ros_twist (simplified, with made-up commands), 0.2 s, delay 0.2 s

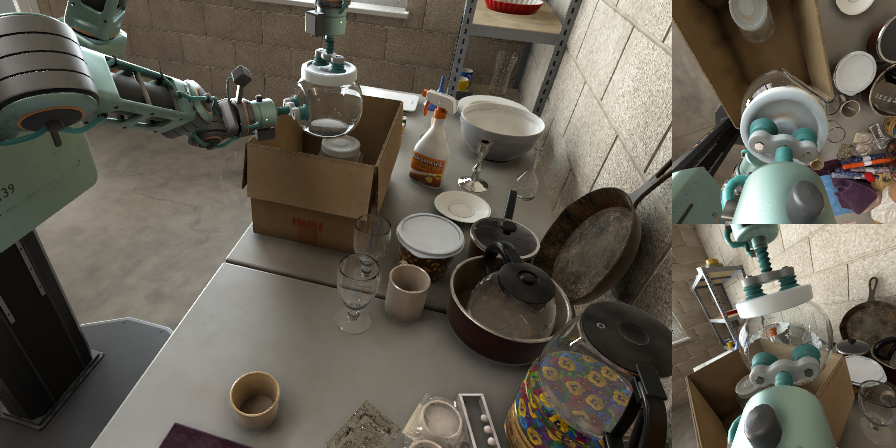R 519 273 1075, 72 70 0, 70 -72 0, 40. L 561 309 1149, -1 0 -100, 83 -55 0, 0. Camera 776 -494 1411, -17 78 -61, 96 26 6

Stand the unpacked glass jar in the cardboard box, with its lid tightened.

right_twist: {linear: {x: -0.037, y: -0.057, z: 0.001}, angular: {x: -0.12, y: 0.15, z: 0.00}}
right_gripper: {position: 0.040}
left_twist: {linear: {x: -0.002, y: 0.002, z: 0.002}, angular: {x: 0.00, y: -0.01, z: -0.02}}
left_gripper: {position: 0.000}
